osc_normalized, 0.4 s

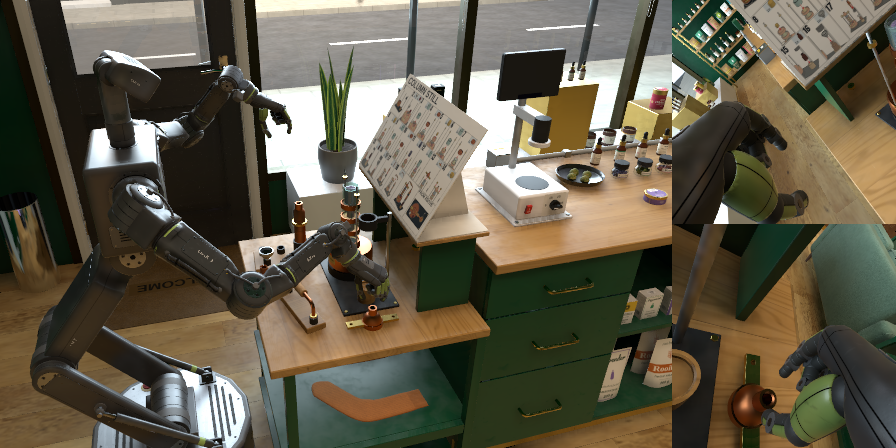R 606 -244 93, 2 -1 -100, 90 -43 2, 23, tips 15 21 124, 15 73 126, 6 43 74, -10 40 66, -21 39 60. L 470 305 383, 18 -3 -98, -97 17 -18, 31, tips 15 -15 124, 15 -78 125, 6 -43 74, -10 -40 66, -21 -39 59. Base. Camera 159 -1460 1074, 24 83 -50, 96 -28 -1

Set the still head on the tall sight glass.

[-0.003, -0.030, -0.215, 0.022, 0.032, -0.119, 0.52, 0.000, 0.000, 0.000, 0.000, 0.000, 0.000, 0.000, 0.000, 0.000, 0.000, 0.000, 0.000, 0.000, 0.000, 0.000, 0.000, 0.000, 0.000, 0.000, 0.000, 0.000, 0.36, 0.000, 0.000, 0.000, 0.000, 0.000, 0.000, 0.000, 0.000, 0.000, 0.000, 0.000, 0.000, 0.000, 0.000, 0.000, 0.000, 0.000, 0.000]
